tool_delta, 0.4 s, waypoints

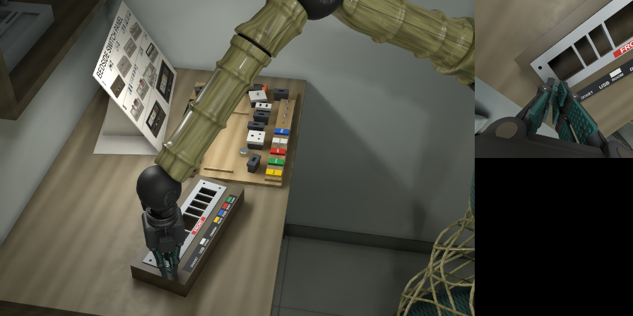R -150 1022 826, 0 100 -1, 97 0 25, 8. Base. Camera 1868, 0 65 76, 100 0 0

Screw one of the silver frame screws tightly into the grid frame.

R503493502500501602492 B500500500
